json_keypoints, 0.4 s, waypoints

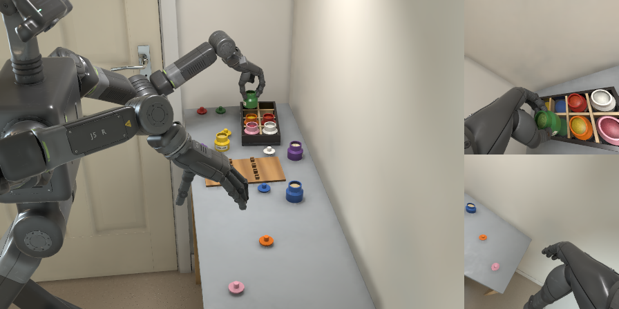R 383 -326 339, 0 0 -100, 100 0 0, 96, tips 15 -12 123, 21 106 124, 4 106 125, -13 107 122, -28 104 102. L 554 561 117, -1 0 -100, -90 -44 1, 30, tips 15 -22 124, 24 -65 125, 6 -68 125, -10 -42 56, -22 -41 51. Base. Camera 360 -1267 1030, 6 84 -53, 100 -7 -1
{"right": {"points": [382.8, -326.2, 459.2, 324.7, -326.1, 339.2, 440.7, -326.1, 339.1], "thumb": [14.9, -12.0, 123.1], "index": [21.1, 105.6, 124.2], "middle": [3.9, 106.3, 125.3], "ring": [-12.5, 106.7, 121.6], "little": [-28.2, 104.3, 102.2]}, "left": {"points": [554.3, 560.8, 237.3, 531.2, 549.9, 117.4, 576.1, 571.9, 117.2], "thumb": [15.2, -21.8, 124.2], "index": [24.3, -65.3, 124.9], "middle": [6.1, -68.2, 124.8], "ring": [-10.4, -42.4, 56.1], "little": [-21.9, -41.5, 51.3]}, "base": [0.0, 0.0, 0.000]}

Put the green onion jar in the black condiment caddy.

{"right": {"points": [383.1, -326.7, 458.9, 324.9, -326.6, 339.0, 440.9, -326.6, 338.8]}, "left": {"points": [554.5, 558.8, 230.5, 537.8, 551.8, 110.5, 569.6, 567.5, 110.4], "thumb": [16.2, -41.2, 119.4], "index": [22.7, -56.2, 122.4], "middle": [6.0, -59.4, 121.7], "ring": [-10.6, -42.7, 55.7], "little": [-21.2, -40.6, 52.1]}, "base": [0.0, -0.1, 0.000]}
